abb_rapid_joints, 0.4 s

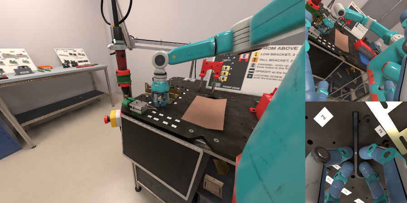R joints 42 71 -56 96 -103 76 17, 434 -418 862, 0 0 -100, -96 -28 0, 17, tips 0 -15 123, 15 0 123, 0 15 123, -14 0 123. L joints 42 81 -45 116 -1 46 -96, 383 177 1176, 0 -100 1, 0 1 100, 126, tips 0 73 123, 73 0 123, 0 -73 123, -73 0 123. Torso joints 494. Base. Head -46 28. Camera 140 -65 1117, 62 -64 -46, -72 -70 0
T_ROB_R: MoveAbsJ [42.5,70.6,-55.7,96.4,-102.8,76.3,17.4], vmax, fine, tool0;
T_ROB_R: g_MoveTo 16.9;
T_ROB_R: Set_thumb [0.0,-15.2,122.8];
T_ROB_R: Set_index [14.8,0.0,123.0];
T_ROB_R: Set_middle [0.0,15.1,123.0];
T_ROB_R: Set_ring [-14.4,0.0,123.0];
T_ROB_L: MoveAbsJ [42.3,80.8,-45.4,116.5,-0.9,46.2,-96.1], vmax, fine, tool0;
T_ROB_L: g_MoveTo 126.1;
T_ROB_L: Set_thumb [0.0,72.7,123.1];
T_ROB_L: Set_index [72.8,0.0,123.1];
T_ROB_L: Set_middle [0.0,-72.8,123.1];
T_ROB_L: Set_ring [-72.8,0.0,123.1];
Set_torso [494.0];
Set_base [0.0,0.0,0.0];
Set_head [-45.8,27.5];

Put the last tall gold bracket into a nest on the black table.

T_ROB_R: MoveAbsJ [42.4,70.4,-55.8,96.3,-102.9,76.2,17.3], vmax, fine, tool0;
T_ROB_R: g_MoveTo 5.7;
T_ROB_R: Set_thumb [0.0,-10.2,122.8];
T_ROB_R: Set_index [9.9,0.0,123.0];
T_ROB_R: Set_middle [0.0,8.9,123.0];
T_ROB_R: Set_ring [-9.5,0.0,123.0];
T_ROB_L: MoveAbsJ [42.3,80.8,-45.4,116.4,-0.9,46.2,-96.0], vmax, fine, tool0;
